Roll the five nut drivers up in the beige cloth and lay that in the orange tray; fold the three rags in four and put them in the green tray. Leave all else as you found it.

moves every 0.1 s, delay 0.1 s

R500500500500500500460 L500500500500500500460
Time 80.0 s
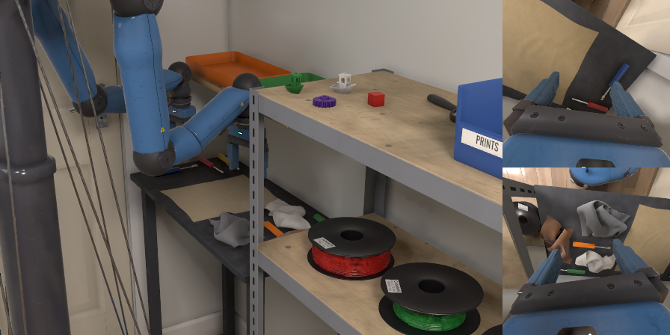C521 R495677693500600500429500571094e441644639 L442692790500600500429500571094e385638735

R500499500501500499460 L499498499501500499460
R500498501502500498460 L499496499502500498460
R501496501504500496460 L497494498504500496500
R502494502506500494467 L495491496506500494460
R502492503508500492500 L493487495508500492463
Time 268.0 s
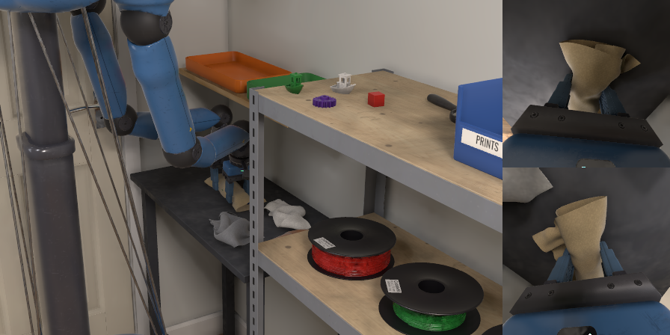C521 R487725759493598516409500459047e453655680 L476725783504599490591500541048e402659755

R499500500500500500497 L500500500500500500497
hold
L500500500500500500497
hold
hold
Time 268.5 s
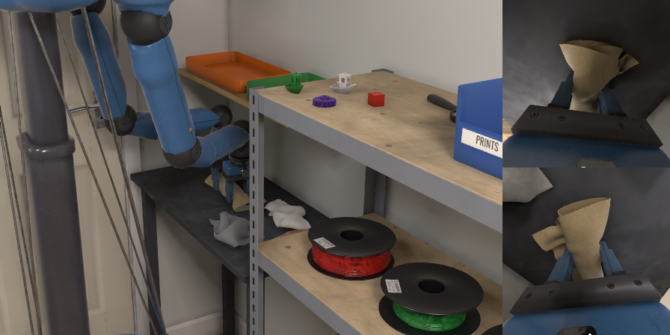C521 R487725759493598516409501459047e453655680 L476725783504599490591500541045e401659755

hold
hold
hold
hold
hold
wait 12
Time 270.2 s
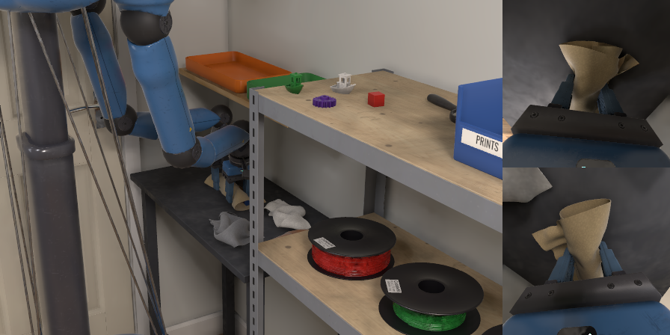C521 R486725759493598516409500459046e453655680 L476725783504599490591500541044e401659755

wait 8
R500500499500500500497 L500500500500500500497
R501500497 L499500501
hold
L499500501500500500497
R500501499499500500497 L500500501500500500497
L500500501501500500497
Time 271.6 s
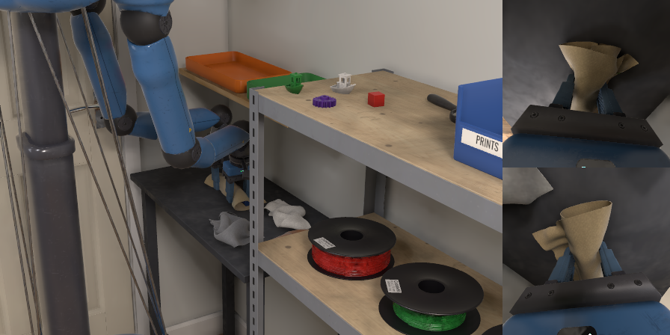C521 R487725759493598517409501459045e453656680 L476725783504599490591500541042e401659755

R500500499500500499500 L499499501501500499500
R500499499501500497500 L500499500502500497500
R500498499502500494500 L500498500503500494497
R499497500504500492497 L500496500504500492500
R499496499504500491497 L499495500504500491500
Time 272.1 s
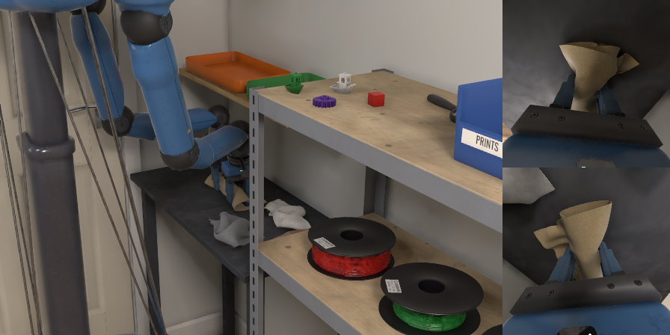C521 R487725759500598519409508459044e450657676 L476725783511599493591493541041e396660752

R499496499504500490497 L499495500505500490500
R499496500505500489497 L500496500505500488497
R500496500506500489497 L500496499505500487500
R499495500506500488497 L499495499506499488490
R499495500506500487500 L499495499506500488497
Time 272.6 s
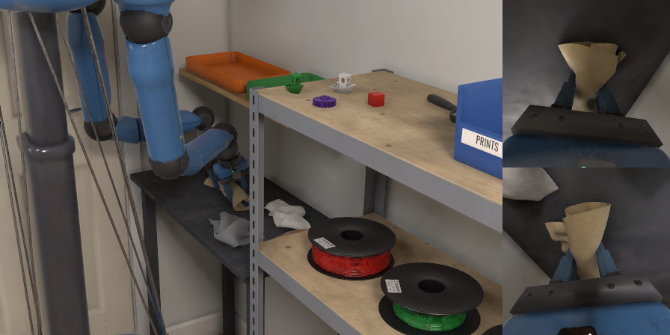C521 R487723758520594528413530461035e444659667 L475723783531595502587470539038e384661746

R499496500506500488500 L499496499505500488500
R500501500498500504500 L500501500498499504509
hold
hold
hold
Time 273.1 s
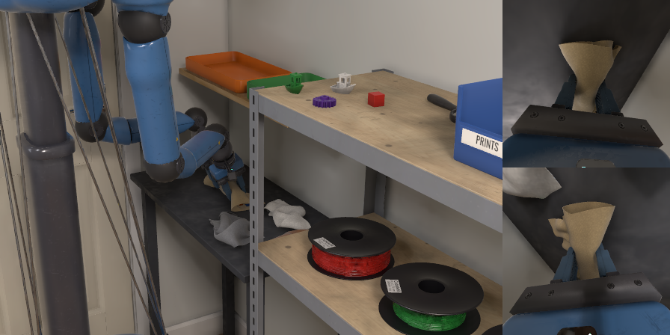C521 R486722758524592530414534461035e444660667 L475722783535594504586466539038e383661746

hold
hold
R500499500500500500540 L499500500500501500540
R501499500500500501540 L500499501500501501500
R501498500499500502540 L500498501
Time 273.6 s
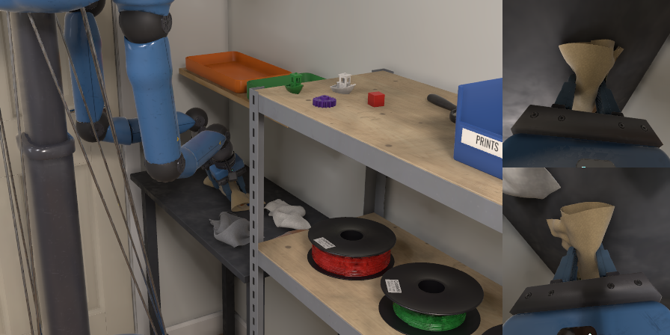C521 R486722758523593530414534461035e444659667 L475722783535594504586466539038e383661746

R501497501499500503540 L501497500499500503500
R500496501498500504500 L500497500498500505500
R500498500497500507500 L501498501497500507500
R501500501496500510500 L501501501495500509500
R502503501495500511500 L502502501494500511500
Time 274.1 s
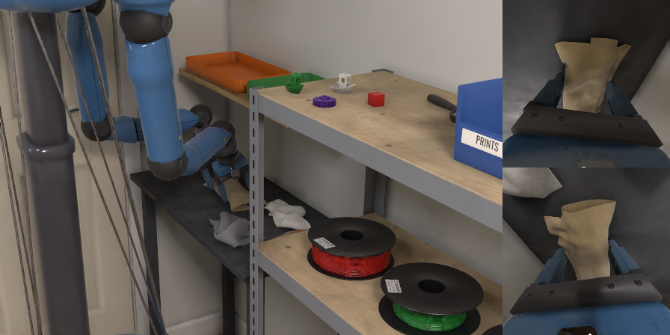C521 R487721759514595526411524460078e447659671 L475721783526597501589476540078e389660749

R502503501494500512500 L501503501495500512500
R501503500494500511500 L501503500495500512500
R500503500496500510500 L500503500495500510500
R500503500497500507500 L500503500497500506500
R500503500 L500503500499500503500
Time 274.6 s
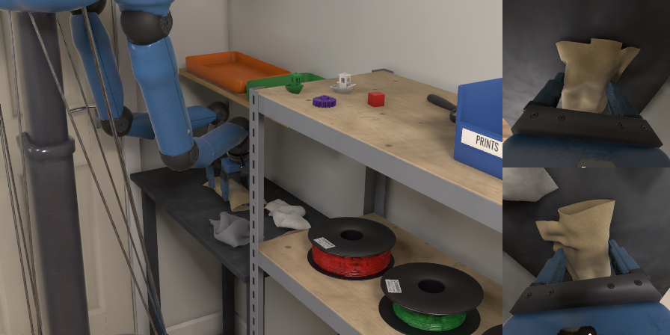C521 R487723759494598517409502459078e453656680 L476723783506599491591498541078e401659754

R500504500 L500504499
R500504500500500500500 L500504499
R500503500 L500504500
R500503500 L500503500
L500502500
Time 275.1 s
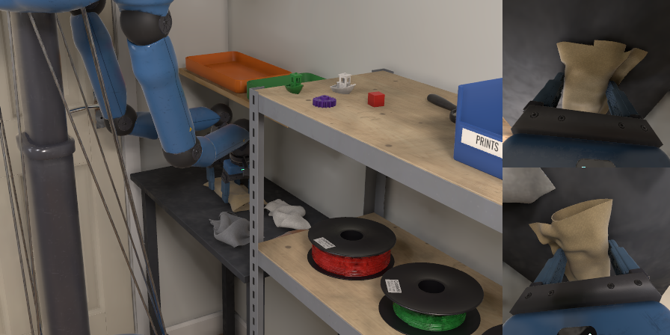C521 R487725759493598516409500459078e453655680 L476725783504599491591500541078e402659755

R500501500
L499501500
hold
hold
L500500500
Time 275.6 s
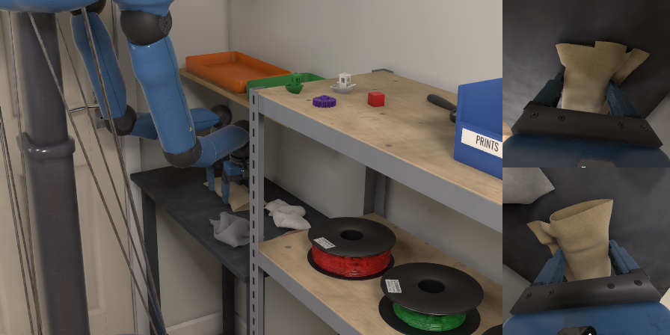C521 R487725759493598516409500459078e453655680 L476725783505599491591500541078e401659755

R500500500500500500494 L500500500500500500494
hold
hold
hold
L500501500500500500494
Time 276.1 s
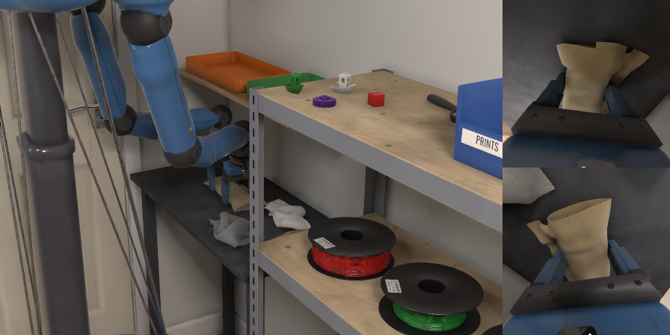C521 R487725759493598516409500459074e453655680 L476725783505599491591500541072e401659755

R500500500500500500494
L500500500500500501494
R500500499500500500494
L500501500499500500494
R500500500500500500494
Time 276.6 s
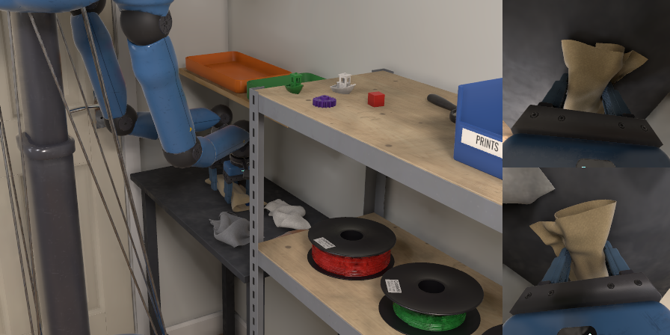C521 R487725759493598516409500459060e453655680 L476725783504599491591500541056e402659755

L499500499500500500494
R499500500500500500494
L499501500500500501494
R500500500500500500494
L500500500500500500494
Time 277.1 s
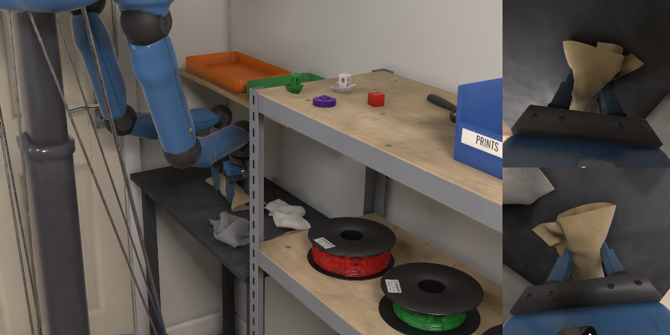C521 R487725759493598516409500459044e453655680 L476725783504599491591500541045e402659755

R500500500500499500494
L500501500500500500494
R499501499500500501494
hold
R500500500500500500494
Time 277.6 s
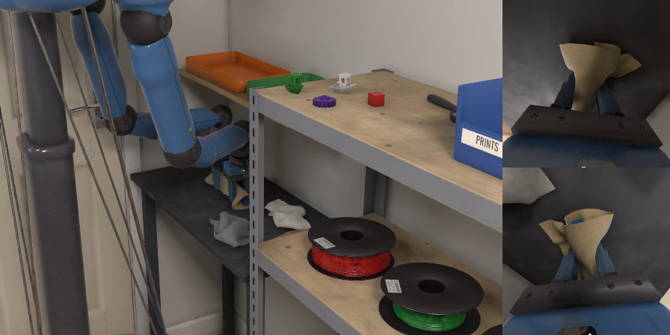C521 R487725759493598517409500459033e453655680 L476725783504599491591500541040e402659755

L500501500500500500494
R499500500499499500494
hold
R500501500500500501494
L500500500500500500494
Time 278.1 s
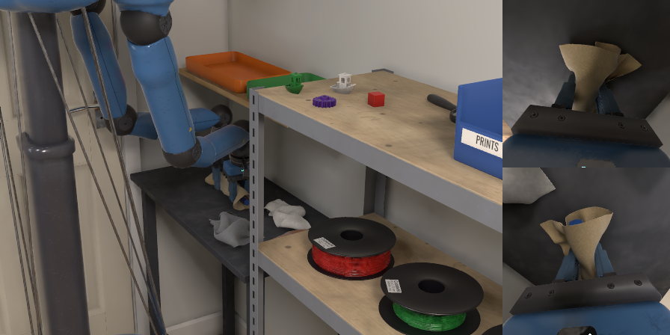C521 R487725759494598516409501459030e453655680 L476725783504599491591500541038e402659755

hold
L500501500
hold
hold
hold
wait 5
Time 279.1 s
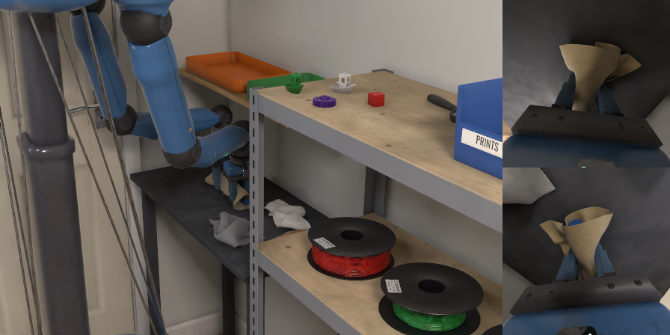C521 R487725759493598517409501459030e453655680 L476725783504599491591500541038e402659755

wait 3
L500500500
R500500500
R500499500 L500499500
R500498500 L500498500
R500497500 L500497500
R500496499 L500496500
R500495499 L500495500
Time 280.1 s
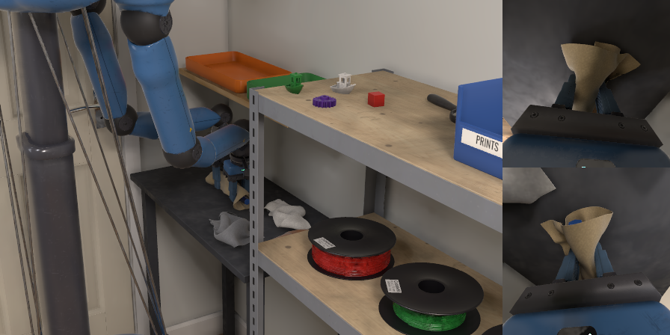C521 R487724759493598516409500459030e453656680 L476724783504599491591500541038e402659755

R500494500 L500495500
R500494500 L500494500
R500494500 L500494500
R499493500 L500493500
R499493500 L500493500
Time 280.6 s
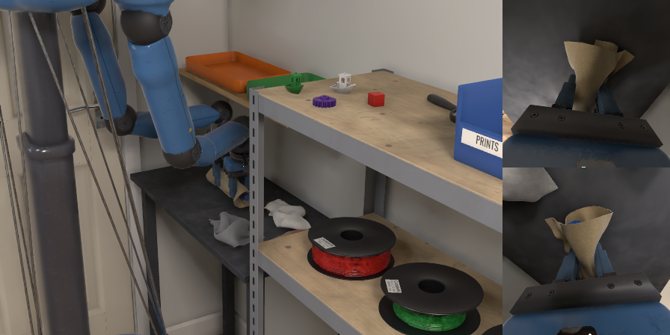C521 R487721759493598516409500459030e453656680 L476721783504599491591500541038e401659755

R500493500 L500493500
R500493500 L500493499
R500493500 L500493500
R500494500 L500495500
L500497500
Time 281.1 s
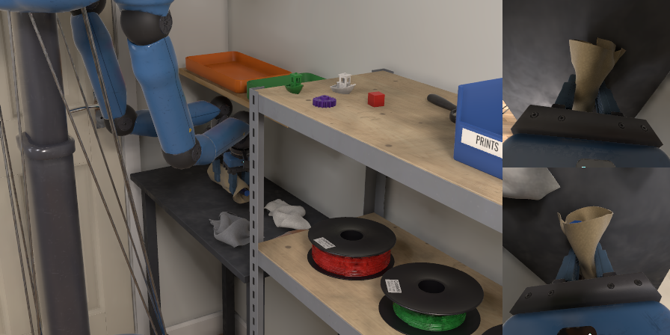C521 R487718759493598516409500459030e453656679 L476718783504599491591500541038e401659755

R499498500 L500498500
hold
L500499499500500500504
hold
R500499500
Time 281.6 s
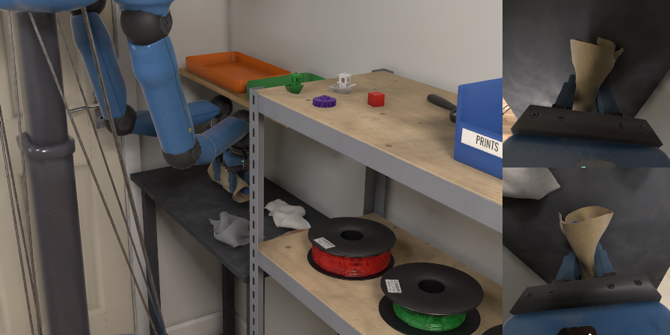C521 R487718759493598516409500459030e453656679 L476718783504600491592500540037e401659755

L500499500
hold
hold
hold
hold
hold
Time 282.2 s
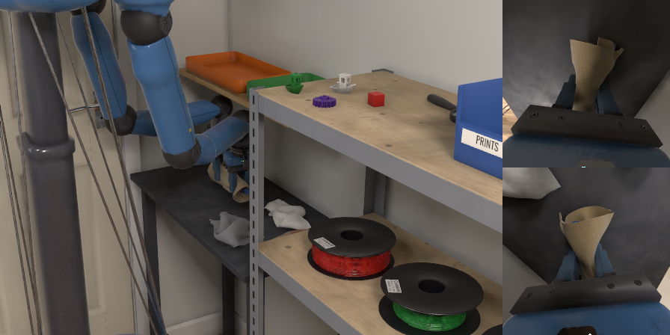C521 R487718759493598516409500459030e453656679 L476718783504599491592500540037e401659755

hold
hold
R500499499500500499500 L500498499500499498500
R500499499501500498500 L500498499501499497500
R499498500502500496500 L499499500502500496500
R499498500503500495500 L500499500503500494500
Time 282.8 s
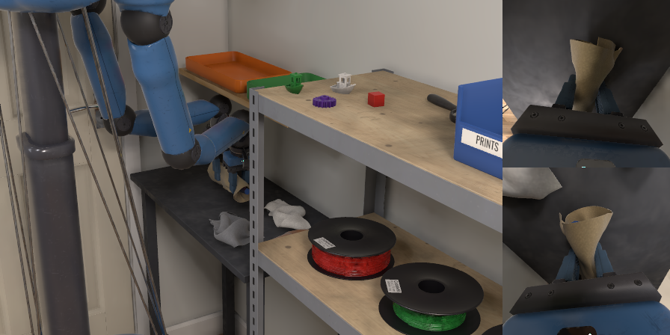C521 R487717759495598517409503459030e452656678 L476717783506599492591498541037e399659754

R500498500504500493500 L500497500503499492504
R501498500504500492494 L500497500504500491500
R500498500504500492500 L501497500505500491500
R500498500504500491500 L501497500504500491500
R500497500504500491500 L500497500504500490500
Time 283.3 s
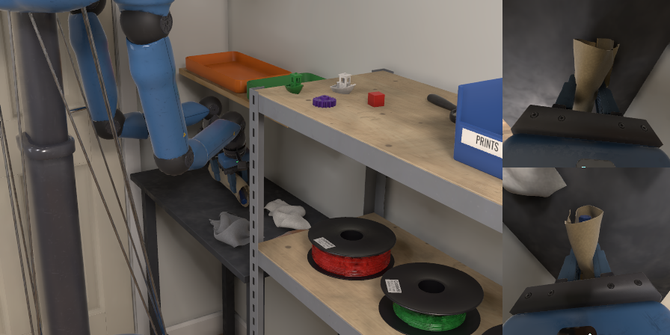C521 R487717759510596524411520460025e447658672 L476717783521598499590481540037e390660750

R500497500504500491500 L500497500504500490500
R500497500504500491500 L500497500504500491500
R500497499504500491500 L501497501504500491500
R500498500504500491500 L500497500505500490500
R500498500504500491500 L500496500505500490500
